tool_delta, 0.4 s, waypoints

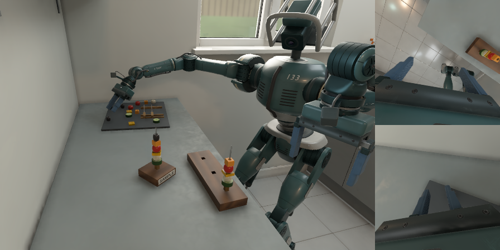R -351 421 1072, -51 70 -50, -70 1 72, 37. L 285 276 417, 0 100 0, -59 0 80, 110. Base. Camera 508, 1 42 91, 100 -3 0

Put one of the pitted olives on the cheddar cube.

R480538522494500505500 L500500500 B500500500
